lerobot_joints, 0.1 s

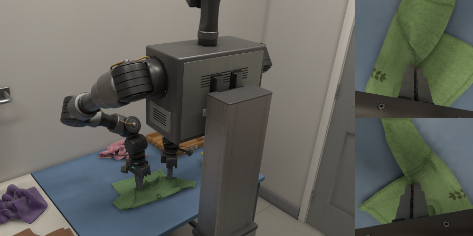R joints 56 10 -110 98 -65 -35 115, 307 -60 853, -4 5 -100, -87 50 6, 2. L joints 60 13 -116 100 -58 -32 93, 320 92 853, -3 -6 -100, 99 16 -4, 2. Torso joints 946. Base. Camera -766 727 1755, 72 -55 -41, -59 -81 4
{"right_j1.pos": 55.7, "right_j2.pos": 9.6, "right_j3.pos": -110.1, "right_j4.pos": 97.8, "right_j5.pos": -65.1, "right_j6.pos": -34.6, "right_j7.pos": 115.1, "right_grip.pos": 2, "left_j1.pos": 60.1, "left_j2.pos": 13.1, "left_j3.pos": -116.0, "left_j4.pos": 100.3, "left_j5.pos": -58.4, "left_j6.pos": -32.4, "left_j7.pos": 92.5, "left_grip.pos": 2, "t1.pos": 945.9, "forward.pos": 0.0, "left.pos": 0.0, "turn_left.pos": 0.0}

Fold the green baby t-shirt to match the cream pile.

{"right_j1.pos": 56.7, "right_j2.pos": 8.6, "right_j3.pos": -110.7, "right_j4.pos": 103.5, "right_j5.pos": -68.2, "right_j6.pos": -37.5, "right_j7.pos": 117.8, "right_grip.pos": 1, "left_j1.pos": 61.1, "left_j2.pos": 14.0, "left_j3.pos": -116.4, "left_j4.pos": 107.0, "left_j5.pos": -61.3, "left_j6.pos": -35.6, "left_j7.pos": 96.4, "left_grip.pos": 1, "t1.pos": 946.0, "forward.pos": 0.1, "left.pos": 0.0, "turn_left.pos": 0.0}
